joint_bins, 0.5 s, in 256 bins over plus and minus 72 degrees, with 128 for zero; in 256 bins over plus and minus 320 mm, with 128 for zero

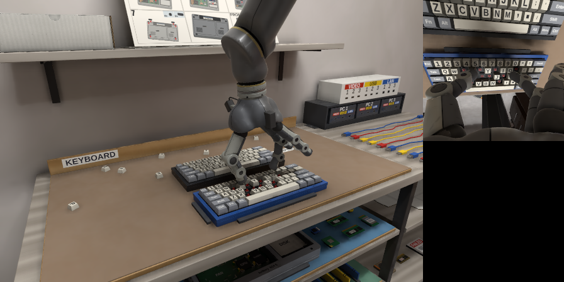R joints 6 21 -11 118 -19 49 88, 493 -153 72, -5 -12 -99, -38 -92 14, 69, tips 0 -47 174, 30 122 159, 0 45 177, -30 125 157. Torso joints 685. Base. Camera 203 349 352, 61 -71 -35, -76 -65 -2

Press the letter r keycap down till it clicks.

128 133 128 128 130 123 130 119 128 127 128 128 128 128 128 128 128 128 128 128 128 128 128 128
